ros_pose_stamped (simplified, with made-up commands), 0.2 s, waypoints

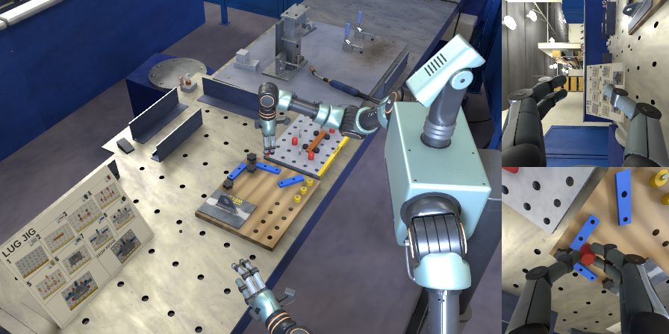R 490 -464 124, 2 0 -100, -29 96 -1, 14, tips 0 -15 145, 12 15 146, -12 17 146. L 501 200 255, 65 -76 2, 5 2 -100, 55, tips 0 37 145, 12 -35 146, -12 -35 146. Base. Camera 364 915 1283, 10 -73 -67, -99 -11 -3
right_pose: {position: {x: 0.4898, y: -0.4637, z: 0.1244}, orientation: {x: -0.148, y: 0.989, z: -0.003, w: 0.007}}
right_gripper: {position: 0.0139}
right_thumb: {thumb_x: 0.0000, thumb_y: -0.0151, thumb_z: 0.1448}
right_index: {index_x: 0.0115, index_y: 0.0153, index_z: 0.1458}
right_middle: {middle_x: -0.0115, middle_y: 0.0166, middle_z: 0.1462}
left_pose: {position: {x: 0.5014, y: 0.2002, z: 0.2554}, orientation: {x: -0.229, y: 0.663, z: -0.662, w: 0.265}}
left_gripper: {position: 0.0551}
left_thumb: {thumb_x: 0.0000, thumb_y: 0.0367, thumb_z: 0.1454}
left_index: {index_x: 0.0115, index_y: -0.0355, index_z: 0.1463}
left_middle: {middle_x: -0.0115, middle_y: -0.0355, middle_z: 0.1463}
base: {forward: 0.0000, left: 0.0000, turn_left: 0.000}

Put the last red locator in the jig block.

right_pose: {position: {x: 0.4616, y: -0.5183, z: 0.1244}, orientation: {x: -0.149, y: 0.989, z: -0.003, w: 0.002}}
right_gripper: {position: 0.0000}
right_thumb: {thumb_x: 0.0000, thumb_y: 0.0000, thumb_z: 0.1388}
right_index: {index_x: 0.0115, index_y: 0.0033, index_z: 0.1409}
right_middle: {middle_x: -0.0115, middle_y: 0.0016, middle_z: 0.1402}
left_pose: {position: {x: 0.5005, y: 0.1993, z: 0.2558}, orientation: {x: -0.229, y: 0.663, z: -0.661, w: 0.265}}
left_gripper: {position: 0.0555}
left_index: {index_x: 0.0115, index_y: -0.0358, index_z: 0.1463}
left_middle: {middle_x: -0.0115, middle_y: -0.0358, middle_z: 0.1463}
base: {forward: 0.0001, left: -0.0001, turn_left: 0.000}
